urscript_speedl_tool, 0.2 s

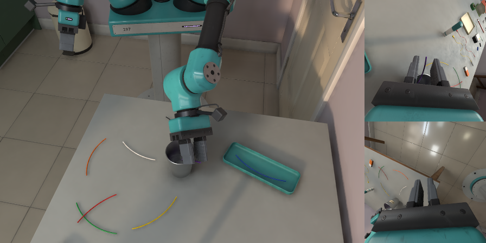R -347 558 765, -23 89 -40, -32 31 89, 13. L 26 652 428, 15 59 -79, -83 -36 -42, 28. Camera 768, -1 77 64, 100 1 0

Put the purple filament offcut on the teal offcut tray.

speedl(in_tool([0.000, 0.000, 0.000, 0.00, 0.00, 0.00]), a=5) # right
rq_move(220) # right
speedl(in_tool([-0.001, -0.004, -0.001, 0.00, 0.00, 0.00]), a=5) # left
rq_move(179) # left
